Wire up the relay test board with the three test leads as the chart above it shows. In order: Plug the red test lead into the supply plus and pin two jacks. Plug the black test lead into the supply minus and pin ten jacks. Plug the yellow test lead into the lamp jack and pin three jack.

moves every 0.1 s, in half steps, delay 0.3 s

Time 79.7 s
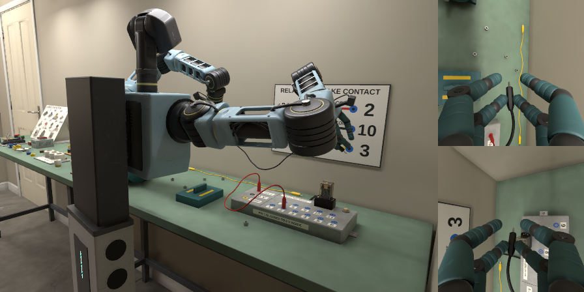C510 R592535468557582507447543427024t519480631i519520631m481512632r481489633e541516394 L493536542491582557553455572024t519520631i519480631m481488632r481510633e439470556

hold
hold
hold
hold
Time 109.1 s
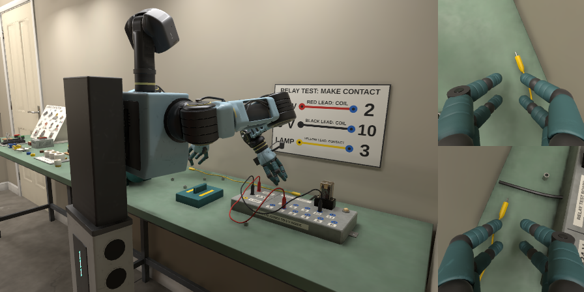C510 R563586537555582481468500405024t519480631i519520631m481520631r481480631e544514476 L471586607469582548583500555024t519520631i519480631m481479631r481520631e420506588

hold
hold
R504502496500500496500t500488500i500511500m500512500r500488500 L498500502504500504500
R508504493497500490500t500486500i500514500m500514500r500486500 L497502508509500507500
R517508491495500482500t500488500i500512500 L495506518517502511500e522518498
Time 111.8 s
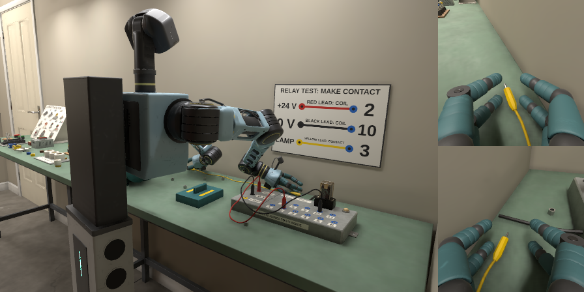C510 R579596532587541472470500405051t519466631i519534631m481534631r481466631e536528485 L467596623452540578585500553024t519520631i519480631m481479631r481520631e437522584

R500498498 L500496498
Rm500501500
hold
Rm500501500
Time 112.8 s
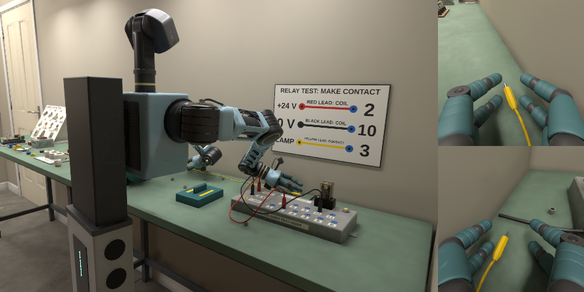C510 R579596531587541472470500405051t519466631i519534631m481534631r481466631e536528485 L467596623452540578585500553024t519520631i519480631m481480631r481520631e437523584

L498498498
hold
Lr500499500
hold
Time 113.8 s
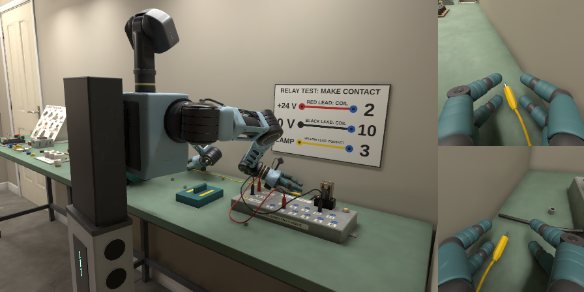C510 R579596531587541472470500405051t519467631i519534631m481534631r481466631e536528485 L467596623452540578585500553024t519520631i519480631m481480631r481520631e437523584

Rt500518493i500474489m500473489r500527489
Rt500501500i500499500m500499500r500501500
Rt500507499i500489497m500489497r500511497
Rt500492504i500511505m500509504r500491504
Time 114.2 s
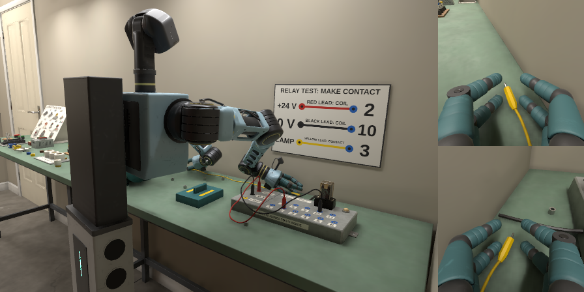C510 R579596531587541472470500405023t519480630i519520630m481520630r481480630e536528485 L467596623452540578585500553024t519520631i519480631m481480631r481520631e437523584

Rt500494502i500508503
Rm500509503r500491503
Rm500504501r500496501
Rm500501500r500499500
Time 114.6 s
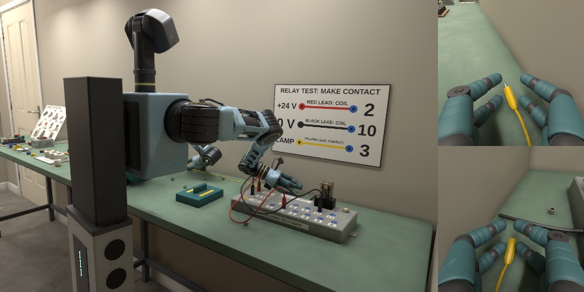C510 R579596531587541472470500405012t519485630i519513629m481515630r481485630e536528485 L467596623452540578585500553024t519520631i519480631m481480631r481520631e437523584

R498498500500502500500
R492498503500508500500
R488498505500512500500
R486500507500516500500
R488498505500512500500
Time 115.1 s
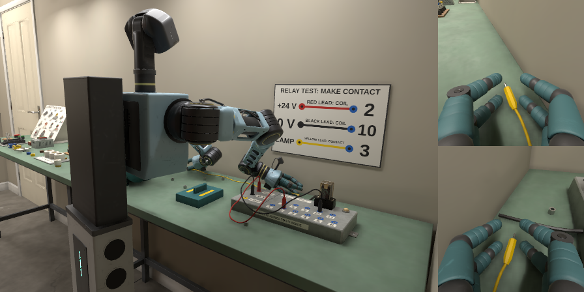C510 R579596532587541472470500405023t519480631i519519631m481521632r481479631e536528485 L467596623452540578585500553024t519520631i519480631m481480631r481520631e437523584

R492498503
hold
hold
hold
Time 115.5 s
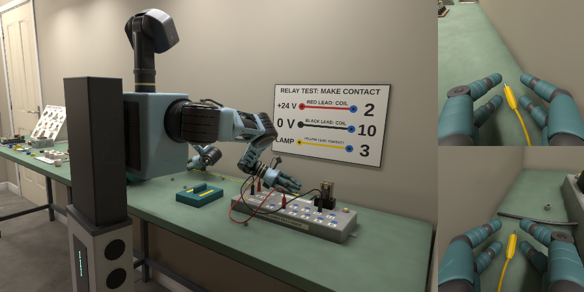C510 R577596533585541465462500407023t519480631i519520631m481521631r481480631e532531488 L467597623452540578585500553024t519520631i519480631m481480631r481520631e437523584

Lm500515498r500485498
Lm500514499
Lm500514498
Lm500515496r500488497
Lm500517495r500483495
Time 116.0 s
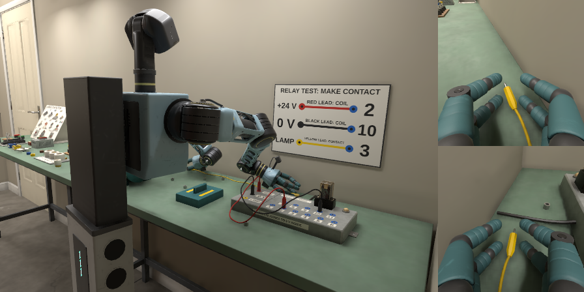C510 R577596533584541465461500408023t519480631i519520631m481521631r481480631e532531488 L467596623452540578585500553024t519520631i519480631m481482631r481517631e437523584

hold
Lr500483494
hold
hold
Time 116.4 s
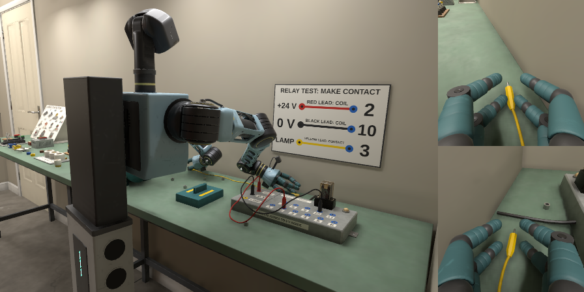C510 R577596533584541465461500408023t519480631i519520631m481521631r481480631e532531488 L467596623452540578585500553024t519520631i519480631m481488632r481512632e437523584

Rm500484498r500516498
hold
hold
Rm500488497r500511497
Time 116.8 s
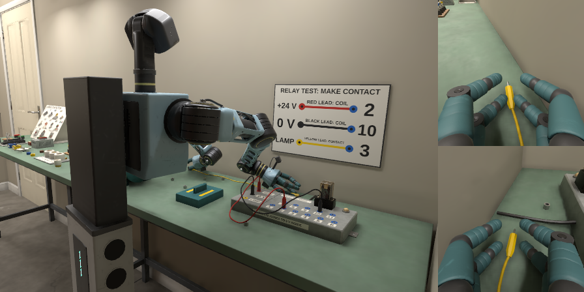C510 R577596533584541465461500408023t519480631i519520631m481520631r481480631e532531488 L467596623452540578585500553024t519520631i519480631m481488633r481511633e437523584

Rm500485494r500515494
hold
hold
hold
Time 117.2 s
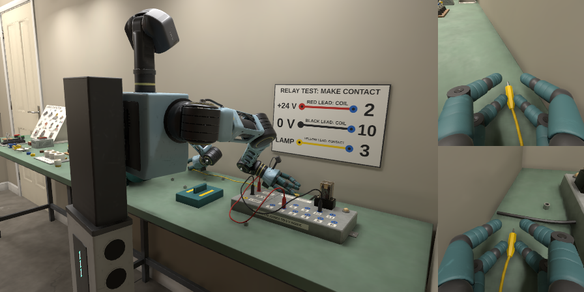C510 R577596533584541465461500408023t519480631i519520631m481512632r481488632e532531488 L467596623452540578585500553024t519520631i519480631m481488633r481511633e437523584

hold
R500496496504500502500 L498496496500500496500
R500490494510498503500 L498490494499502492500
R499480488518494505500 L499480492497504482500
R501470484525492508500 L499470488496508474500
R501462480531492514500 L499462484492508467500
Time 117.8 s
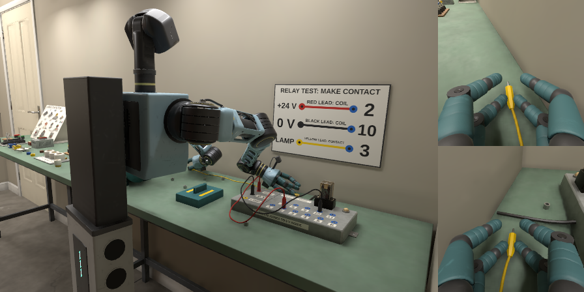C510 R577596533584542466462501408023t519480631i519520631m481512632r481488632e533530487 L467596623453541578585499553024t519520631i519480631m481488633r481511632e436522585

R503458480535492518500 L499456482489508463500
R502454478539492519500 L501454480487508461500
R502454476538492521500 L502452476485506459500
R500454470538494521500 L509454461485504461500
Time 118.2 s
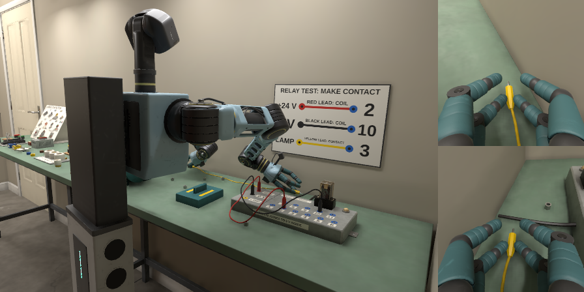C510 R577591531583551476466513407023t519480631i519520631m481512632r481488632e540523481 L467592621463551578586487549024t519520631i519480631m481487633r481511632e430517587

R497456462536496522500 L516454445485502463500
R493456452535500520500 L527458424487498463500
R492458442535504518500 L535458407489494465500
R489460437533506518500 L543460395489492465500e522484494
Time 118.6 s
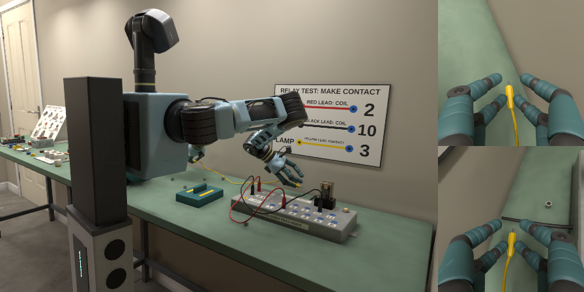C510 R577584527576564494467530410023t519480631i519520631m481512632r481488632e549514466 L469584616480564574583471548024t519520631i519480631m481487633r481511632e416511590

R489462435531508518500 L544460389490492467500
R489462435529508518500 L546460384488490467500
R489462435528510520500 L544462385486490469500
R489462435528510520500 L546464384484490471500
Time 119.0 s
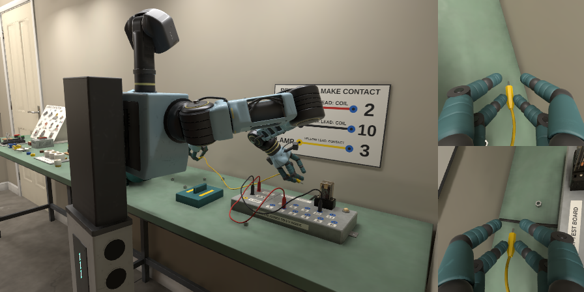C510 R575577518569572508462545419023t519480631i519520631m481512632r481488632e555509447 L475577600493572569573457552024t519520631i519480631m481487633r481510632e413508590

R487462437526512522500 L546464386484488471500
R487462437524512522500 L548462384482488473500e565488479
R487462437522512523500 L548462384482488473500e568486473
R487462437520512523500 L548464384480488475500
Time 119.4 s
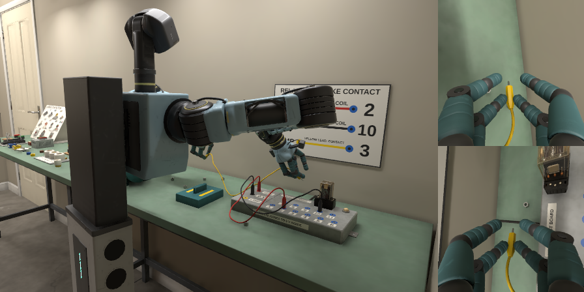C510 R573570507560578518452553430023t519480631i519520631m481512632r481488632e555509427 L484570580504578563561448560024t519520631i519480631m481487633r481510632e421506588

R487466437518512525500 L548466384480486475500
R488474439518512527500 L546474384478486475500
R486486439520514529500 L546486384478484473500
R486500439522514530500 L546502384476484472500
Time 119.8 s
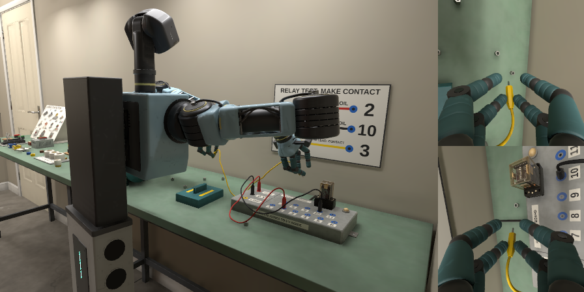C510 R571564496551582525440555442023t519480631i519520631m481512632r481489632e550512408 L493564559512582555547446570024t519520631i519480631m481487633r481510632e432504584

R486512439524514532500 L548512384474484470500
R486520439523514534500 L548520382472484468500
R484524439521516537500 L550524380470482470500
R482524439517516537500e437548454 L550526380466480472500
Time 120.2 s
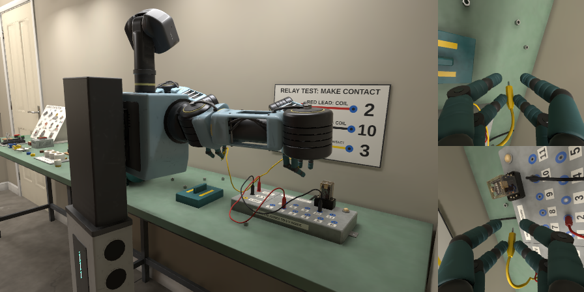C510 R568562485538587533427550454023t519480631i519520631m481512632r481489632e541519393 L501561539521586546532449580024t519520631i519480631m481487633r481510632e445504577

R482524439513516539500e441542462 L550526380464480476500
R482526445509516537500e452534473 L546528386465482480500
R484530451505516536500 L541532397469484484500
R487538461502514528500 L532540419473486486500
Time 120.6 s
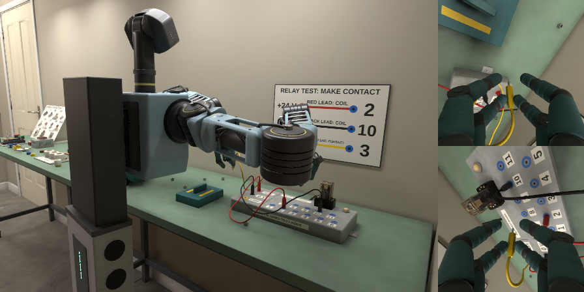C510 R566566475522589541413537467023t519480631i519520631m481512632r481489632e529527382 L511565518532589533514461591024t519520631i519480631m481487633r481510632e456509569

R490546473500512522500 L522548444477488490500
R493550484501508516500 L510552469483490493500
R496548494501506512500 L503550486488494495500
R496538498 L500540496492496497500
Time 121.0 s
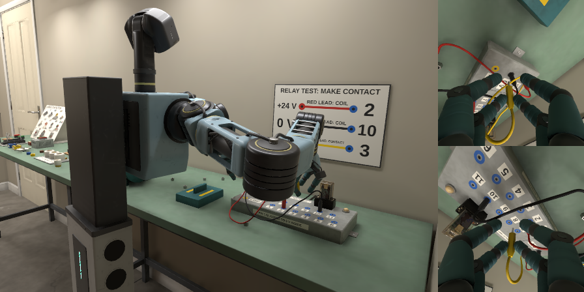C510 R563572466508590543405519476024t519480631i519520631m481512632r481489632e521532378 L518571501537590521501477597024t519520631i519480631m481487633r481510632e464515559

R496524500500502504500 L498528500
R496512500
R498504500
hold
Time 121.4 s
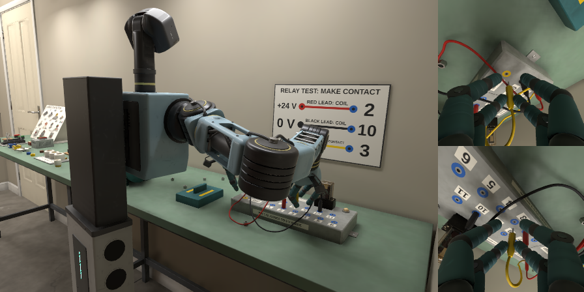C510 R563580465503590543403513480023t519480631i519520631m481512632r481489632e520532377 L519580499539591516497484599024t519520631i519480631m481487633r481510632e465521558

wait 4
R496498502 L496500502
hold
R496498502
L496500500
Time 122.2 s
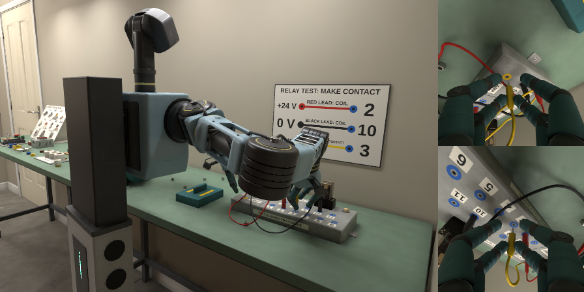C510 R563581465502590543403512480023t519480631i519520631m481512632r481489632e520532377 L519581499539591516497484599024t519520631i519480631m481487633r481510632e465522559

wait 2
R498500500 L496500500496500500500
R498504500498500502500 L496502500492500501500
R498506502498500504500 L494504500488500501500
R498508502 L494506500
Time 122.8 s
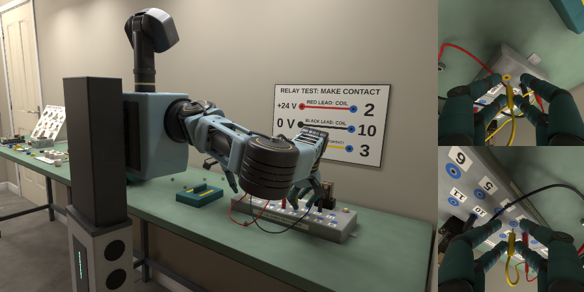C510 R562581465502590543403512480023t519480631i519520631m481512632r481489632e520532377 L519581499539591516497484599024t519520631i519480631m481487633r481510632e465522559

R498508500500500502500 L496508500494500500500
R498508498e500508502 L498508500
R498506498 L498508500e502496498
R498506500 L498506500e502496498
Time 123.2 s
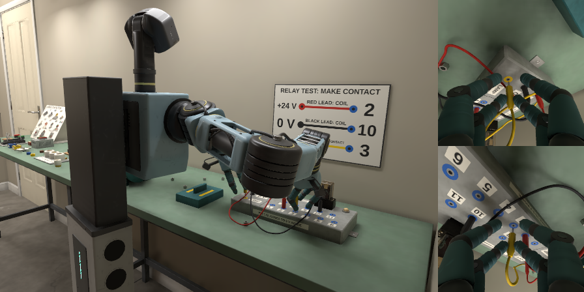C510 R563583466501591542403510480024t519480631i519520631m481512632r481489632e521531378 L518582499539592510497490599024t519520631i519480631m481487633r481510632e463524561

R496506500 L498504500
R496506500 L496506500
hold
hold
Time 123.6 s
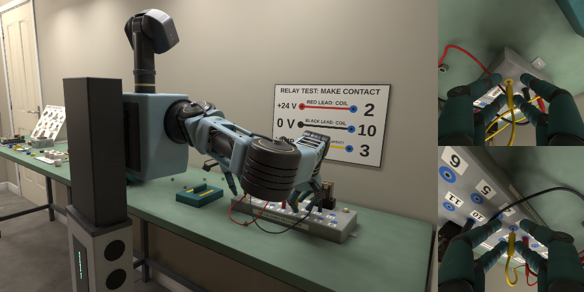C510 R563584465501591542403510480024t519480631i519520631m481512632r481489632e521533378 L519583499539592510497491600024t519520631i519480631m481487633r481510632e463524561

R498500500
hold
hold
R498504500 L498504500
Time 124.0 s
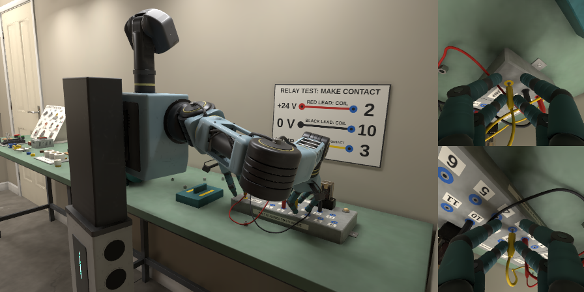C510 R562585465501591542403510480024t519480631i519520631m481512632r481489632e521533378 L518584499539592510497491600024t519520631i519480631m481487633r481510632e463524561

R498508500 L498508500
R498512500 L498512500
R498512500 L498512500
L500510502
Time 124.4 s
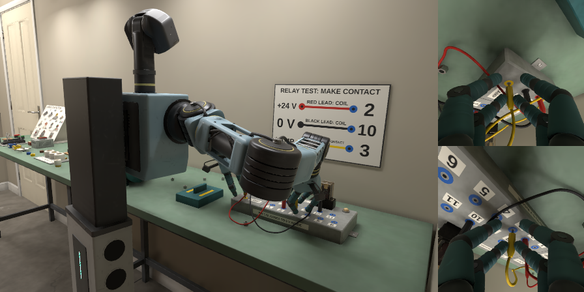C510 R563585465501591542403510480024t519480631i519520631m481512632r481489632e521533378 L518584499539592510497491600024t519520631i519480631m481487633r481510632e463524561

L500506502
hold
hold
R498502502m500510499r500490499 L498502500m500491497r500511498
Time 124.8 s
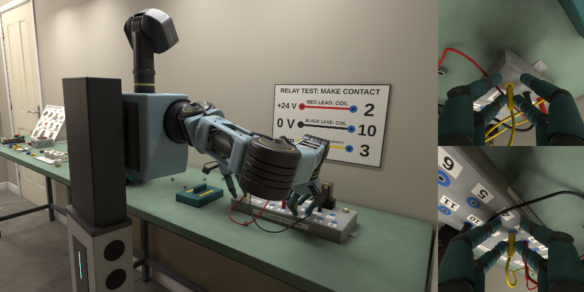C510 R563586465501590543403510480024t519480631i519520631m481512632r481489632e521533378 L518586499539592510497491600024t519520631i519480631m481488633r481510632e463525561

R498500502m500512499r500488499 L498498500m500489497r500513498
Ri500501500m500512499r500487499 Lm500489497r500514498
R498498500m500505500r500494500 Lm500495499r500506499
R498498500m500499500r500500501 Lm500500501r500500501
Rr500503500 L498496500m500502501r500497501
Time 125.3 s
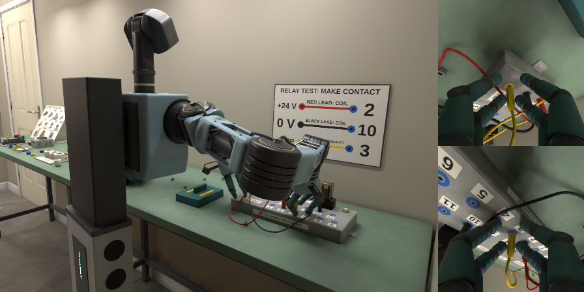C510 R563587466500591542403510480024t519480631i519520631m481519631r481481631e522532378 L518586499539592510497491600024t519520631i519480631m481481631r481519631e463525561

R496492502 L500492500
R496484504 L502486500
R496480504r500501500 L502484500
R496482504 L502484500
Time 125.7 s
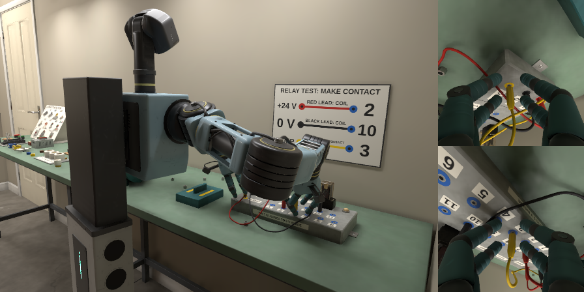C510 R563586466500591542403510480024t519480631i519520631m481521631r481479631e521532378 L519585499539592510497491600024t519520631i519480631m481479631r481521631e463525561

R496488504
L500494500
hold
hold
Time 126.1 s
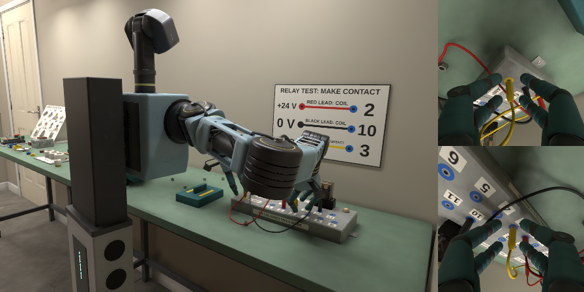C510 R562584466501591542403510480024t519480631i519520631m481520631r481480631e522532378 L519583499539592510497491600024t519520631i519480631m481480631r481520631e463524561

hold
Lm500516497r500483496
Lm500522491r500478491
Lm500522491r500478491
Lm500520489r500481489
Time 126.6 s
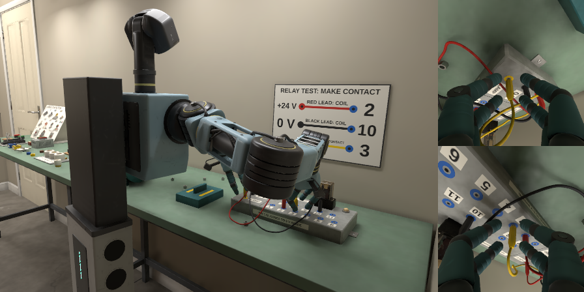C510 R562583467501591542403510480024t519480631i519520631m481520631r481480631e522532378 L520583499539592510497491600024t519520631i519480631m481482631r481518631e463524561

Lm500520488r500480488
hold
hold
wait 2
Rm500484497r500516497 L496498500
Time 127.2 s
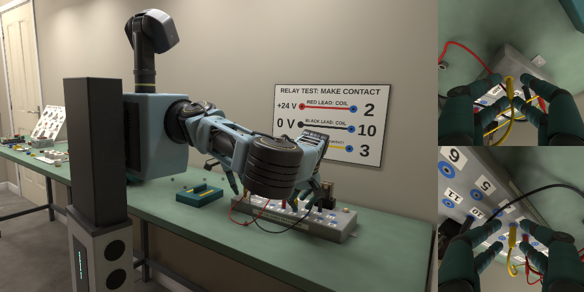C510 R562583466501591542403510480024t519480631i519520631m481520631r481480631e522532378 L520583499538592510497491600024t519520631i519480631m481491628r481508628e463524561

Rm500478491r500522491
Rm500478490r500522490
Rm500479489r500521489
Rm500480488r500520488
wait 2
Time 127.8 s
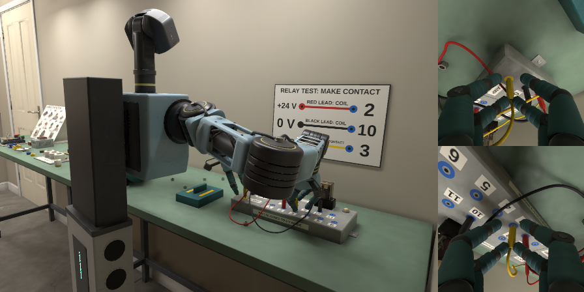C510 R562583467500591542403510480024t519480631i519520631m481510628r481491628e522532378 L520583499538592510497491600024t519520631i519480631m481491628r481508628e463524561

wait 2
R498504500 L496504500
R498510500 L496512500
R498516498 L496518500
R498522498 L498522500
R500526500 L500528502
R500524500 L500532502
R500522500
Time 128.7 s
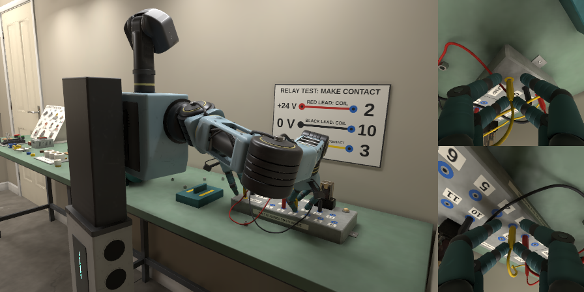C510 R562584466501590543403510480024t519480631i519520631m481509628r481491628e522532378 L519583498540591510497491600024t519520631i519480631m481491627r481508628e463524561

R500520500 L500528504
R502512500 L500522504
R502506500 L500514504
R502500500 L500508504
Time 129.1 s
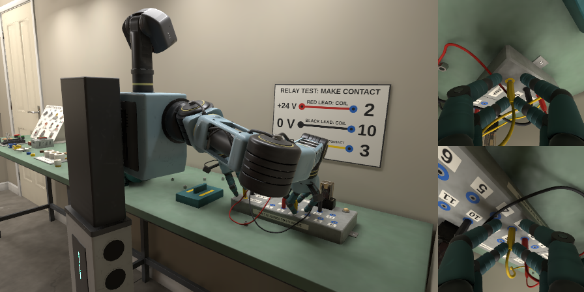C510 R562586467501590544403511480024t519480631i519520631m481508627r481490627e522532378 L519584498541591510497491600024t519520631i519480631m481492626r481509626e463525561

R500494500 L500504504
R500494500 L498502502
L498504502
hold
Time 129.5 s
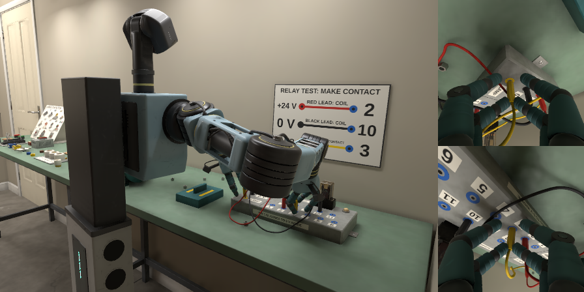C510 R562585467501590543403510480024t519480631i519520631m481508627r481490627e522532378 L519584498541591510497491600024t519520631i519480631m481492626r481510626e463525561

hold
L496512502
L496518502
L496524502
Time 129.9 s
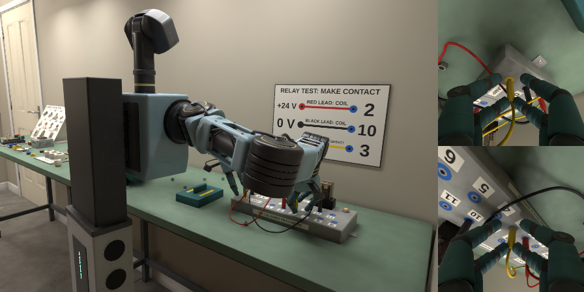C510 R562585467501591542403510480024t519480631i519520631m481509627r481490628e522532378 L520583498539591510497491600024t519520631i519480631m481492626r481509627e463524561

L496530502
L496536502
L498540502
L496538502
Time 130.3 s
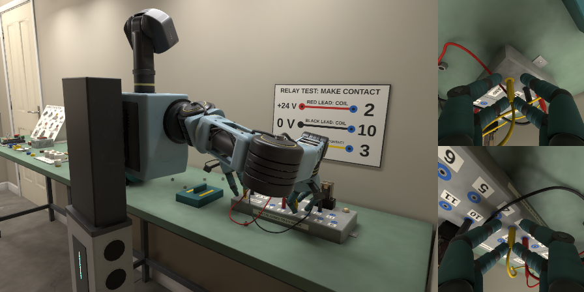C510 R562585466501591542403510480024t519480631i519520631m481509627r481490628e522531378 L520584498540591510497491600024t519520631i519480631m481492626r481509627e463525561

L494532504
L492520505
L488500505
L486490503
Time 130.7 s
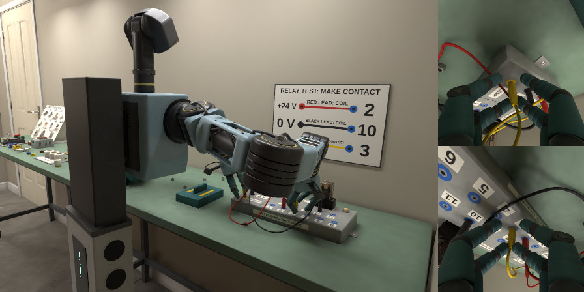C510 R562585466501591542403510480024t519480631i519520631m481509627r481490628e523531378 L521586498541591510497490600024t519520631i519480631m481496623r481512628e464525561

L488484501
L488484501
hold
hold
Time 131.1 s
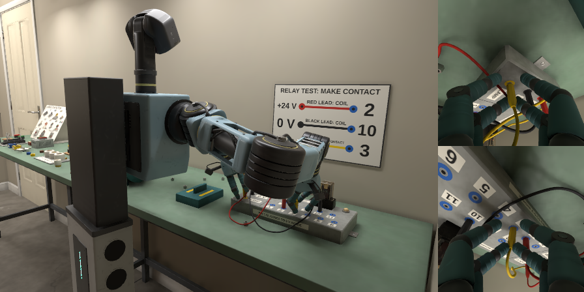C510 R563585467500591542403510480024t519480631i519520631m481509627r481491628e522532378 L521586499539592510497491600025t519520631i519480631m481493626r481509628e464526561

hold
Lm500495502r500503501
Lm500483505r500516504
Lm500481505r500519504
Lm500483503r500517502
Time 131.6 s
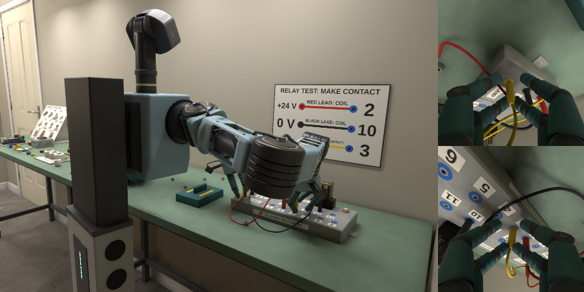C510 R563585467500591542403510480024t519480631i519520631m481509627r481491628e522532378 L521585499538592510497491600025t519520631i519479631m481493627r481507628e463525561

Lm500496500r500504500
Lm500503499r500497499
L494496500m500506499
L490490499r500496500
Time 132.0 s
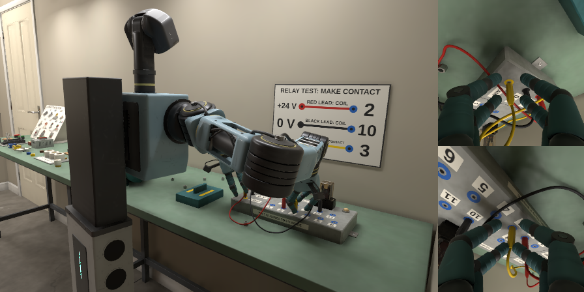C510 R562585467501591542403510480024t519480631i519520631m481509627r481490628e522531378 L519584499539592510497491600025t519520631i519479631m481476632r481524632e463525561

L488486499r500498500
L488486499
hold
hold
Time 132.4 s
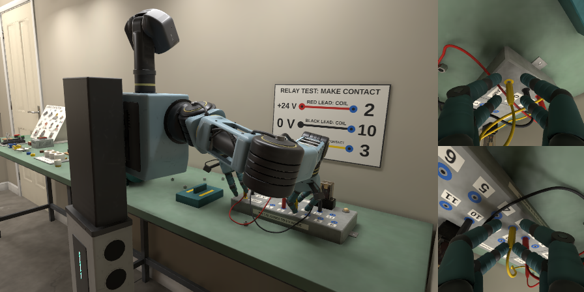C510 R562585467501591542403510480024t519480631i519520631m481509627r481490628e522531378 L519584499539592510497491600025t519520631i519479631m481479631r481521631e463525561

hold
hold
L502500502
L506502502
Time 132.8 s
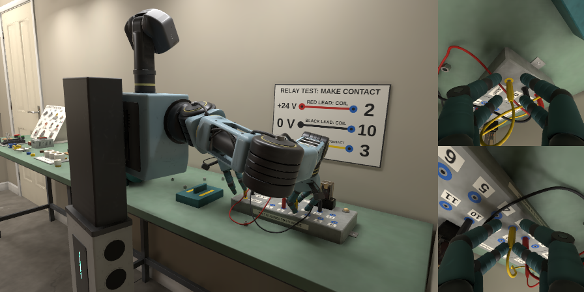C510 R562585467500591542403510480024t519480631i519520631m481509627r481490628e522531378 L518582498539592510497491600025t519520631i519479631m481480631r481521631e463524561

L506502502
hold
hold
hold
Lm500516497r500484497
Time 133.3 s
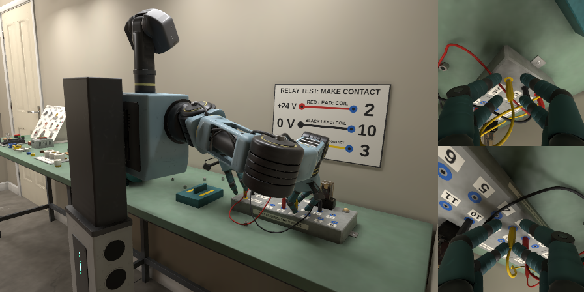C510 R562585467501591542403510480024t519480631i519520631m481509627r481490628e522531378 L519583499538592510497491600025t519520631i519479631m481480631r481521631e463524561

Lm500522491r500478491
Lm500522491r500478491
Lm500520489r500480489
Lm500520488r500480488
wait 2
